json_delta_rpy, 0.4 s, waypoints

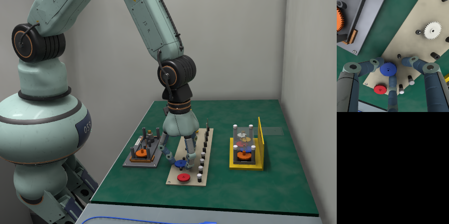R 406 -229 19, 0 0 -100, 100 -9 -1, 41, tips 0 -29 146, 25 15 147, -25 14 146. Base. Camera 426 -980 475, -6 92 -38, 100 3 -8

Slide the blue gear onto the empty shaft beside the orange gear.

{"arm": {"position": {"x": -6.5, "y": -9.3, "z": 0.1}, "thumb": {"thumb_x": 0.0, "thumb_y": -0.1, "thumb_z": 0.0}, "index": {"index_x": 0.3, "index_y": 0.1, "index_z": 0.1}, "middle": {"middle_x": -0.1, "middle_y": 0.1, "middle_z": -0.1}}, "base": {"forward": -0.1, "left": -0.1, "turn_left": 0.0}}
